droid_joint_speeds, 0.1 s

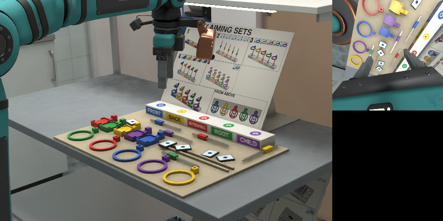R joints -32 1 91 4 89 63, 561 335 188, -4 5 -100, 52 86 2, 86. Camera 92 -961 545, 32 90 -31, 94 -35 -4

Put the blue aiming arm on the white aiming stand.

[-0.06, 0.18, 0.08, 0.08, -0.29, 0.76, 0.48]
